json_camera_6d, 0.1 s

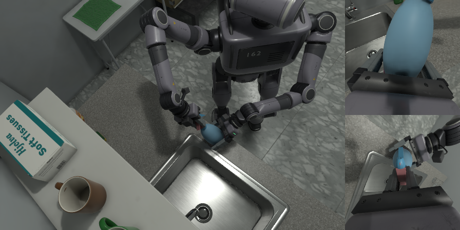R 114 39 1009, 59 44 67, 81 -30 -51, 21. L 178 108 1106, -70 59 41, -22 -72 66, 94. Camera 1126, -15 -40 -90
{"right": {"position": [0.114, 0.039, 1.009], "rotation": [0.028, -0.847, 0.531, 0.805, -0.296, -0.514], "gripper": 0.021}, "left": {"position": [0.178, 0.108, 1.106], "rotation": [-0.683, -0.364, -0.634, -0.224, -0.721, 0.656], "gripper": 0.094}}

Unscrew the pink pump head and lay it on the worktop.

{"right": {"position": [0.114, 0.039, 1.008], "rotation": [0.029, -0.846, 0.532, 0.803, -0.297, -0.516], "gripper": 0.000}, "left": {"position": [0.178, 0.108, 1.106], "rotation": [-0.682, -0.365, -0.634, -0.224, -0.721, 0.656], "gripper": 0.094}}
